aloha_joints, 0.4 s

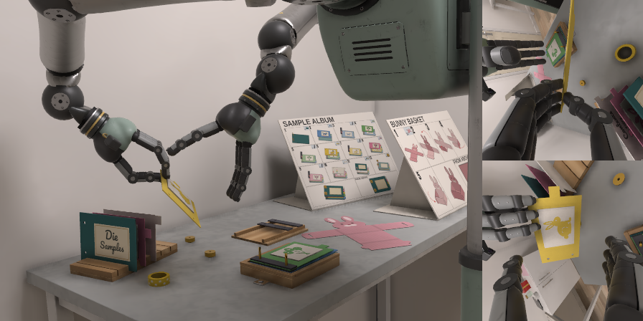R joints 98 17 -113 128 -41 -36 -48, 416 104 216, 36 53 -77, -44 -63 -64, 126, tips 0 -76 145, 23 74 146, 0 74 147, -23 74 146. L joints 91 34 -109 72 -69 55 -2, 517 131 209, -45 -60 -66, 48 46 -74, 0, tips 0 8 144, 23 -6 146, 0 -6 146, -23 -6 146. Torso joints 818. Base. Camera -289 830 376, 64 -76 -14, -77 -64 -4
[1.583, 0.587, -1.909, 1.257, -1.200, 0.953, -0.033, 0.00, 0.000, 0.008, 0.144, 0.023, -0.006, 0.146, 0.000, -0.006, 0.146, -0.023, -0.006, 0.146, 1.711, 0.291, -1.967, 2.232, -0.708, -0.630, -0.837, 1.00, 0.000, -0.076, 0.145, 0.023, 0.074, 0.146, 0.000, 0.074, 0.147, -0.023, 0.074, 0.146, 0.818, 0.000, 0.000, 0.000]

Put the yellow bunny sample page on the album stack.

[1.554, 0.666, -1.818, 1.361, -1.207, 0.930, 0.150, 0.00, 0.000, -0.005, 0.137, 0.023, 0.002, 0.142, 0.000, 0.001, 0.143, -0.023, 0.001, 0.143, 1.714, 0.295, -1.964, 2.234, -0.709, -0.626, -0.835, 1.00, 0.000, -0.075, 0.145, 0.023, 0.074, 0.146, 0.000, 0.074, 0.147, -0.023, 0.074, 0.146, 0.816, 0.000, 0.000, 0.000]
